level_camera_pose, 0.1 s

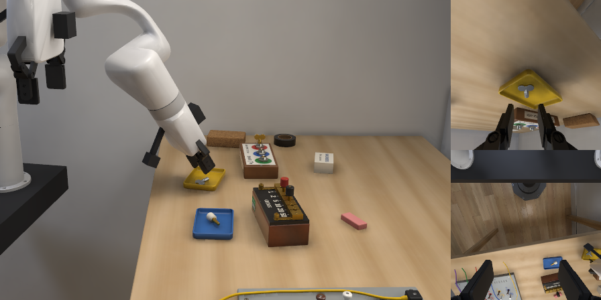R -283 222 900, 0 100 0, 15 0 99, 89. L -49 457 1220, 42 86 30, -57 0 82, 36. Camera 520, 1 34 94, 100 -2 0
R429556475500600500515500599089 L488614555542586530443500582036

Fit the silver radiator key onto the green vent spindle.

L487618555541586531441500580036
